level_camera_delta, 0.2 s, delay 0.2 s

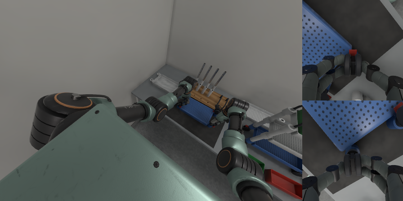R 458 691 284, 0 100 0, 95 0 31, 23, tips 0 -20 145, 12 20 146, -12 21 146. L 243 692 454, 0 100 0, -100 0 -3, 23, tips 0 21 145, 12 -20 146, -12 -19 146. Base. Head 37 55. Camera 768, 0 82 57, 100 0 0

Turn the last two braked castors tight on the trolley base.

R493500501500610500485t500512496i500489496m500489496 L494500505501609500485t500486495i500511497m500509498 B500500500
